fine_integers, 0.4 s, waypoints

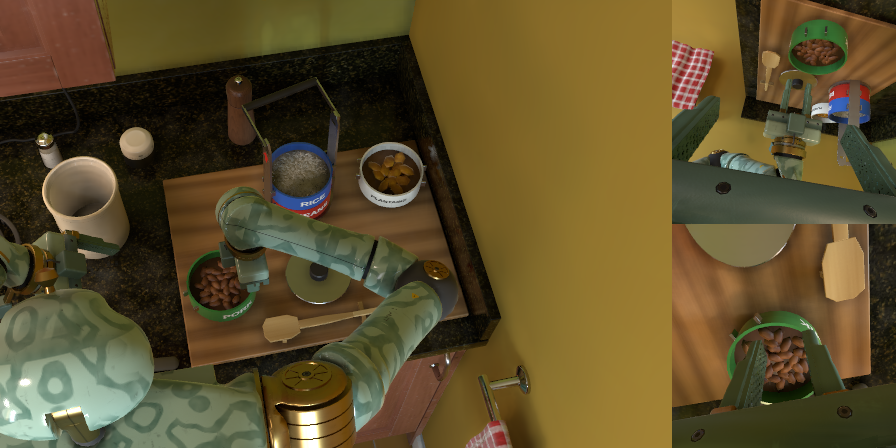R 378 -208 107, 1 -1 -100, -100 -4 -1, 34. L 326 0 256, 3 -71 -70, 100 4 1, 110. Base. Camera -253 -162 1489, 45 -13 -88, -18 -98 5
37797,-20775,10744,22642,-21758,196,3373,32563,-34,25615,17147,17813,-7102,11000,0,0,0

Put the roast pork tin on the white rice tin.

34207,-16035,9744,22868,-21575,62,3373,32636,-57,25692,17134,17850,-7194,11000,11,0,2
